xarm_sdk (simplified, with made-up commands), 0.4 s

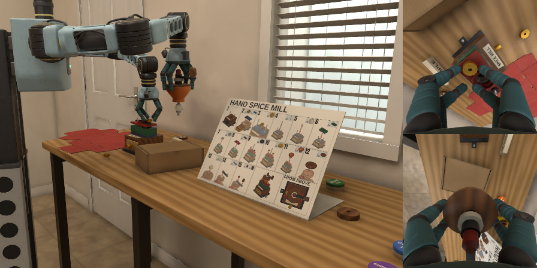R 490 -158 302, 0 0 -100, 92 39 0, 76, tips 19 -45 131, 19 47 131, -19 47 131, -19 -45 131. L 428 74 153, 3 8 -100, -95 32 0, 29, tips 19 23 131, 19 -23 131, -19 -12 128, -19 12 127. Base. Camera 148 -1403 406, 32 92 -21, 95 -33 1
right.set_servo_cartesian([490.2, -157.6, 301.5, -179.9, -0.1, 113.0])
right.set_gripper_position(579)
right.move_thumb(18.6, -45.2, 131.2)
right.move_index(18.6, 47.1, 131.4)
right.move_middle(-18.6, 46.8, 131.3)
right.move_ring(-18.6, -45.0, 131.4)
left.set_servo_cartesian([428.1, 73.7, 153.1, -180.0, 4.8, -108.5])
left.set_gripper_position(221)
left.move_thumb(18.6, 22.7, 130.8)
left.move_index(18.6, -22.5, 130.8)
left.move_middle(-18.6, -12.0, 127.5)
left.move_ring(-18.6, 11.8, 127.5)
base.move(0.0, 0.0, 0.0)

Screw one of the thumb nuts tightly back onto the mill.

right.set_servo_cartesian([489.9, -157.5, 302.9, -179.9, -0.1, 113.0])
right.set_gripper_position(467)
right.move_thumb(17.7, -16.7, 128.0)
right.move_index(24.6, 4.1, 122.4)
right.move_middle(-12.6, 4.8, 122.3)
right.move_ring(-14.6, -5.0, 122.4)
left.set_servo_cartesian([408.4, 68.7, 152.9, -180.1, 4.8, -42.2])
left.set_gripper_position(228)
left.move_thumb(18.6, 23.4, 130.8)
left.move_index(18.6, -22.3, 130.7)
left.move_middle(-18.6, -22.2, 130.8)
left.move_ring(-18.6, 22.2, 130.7)
base.move(0.0, -0.1, 0.0)
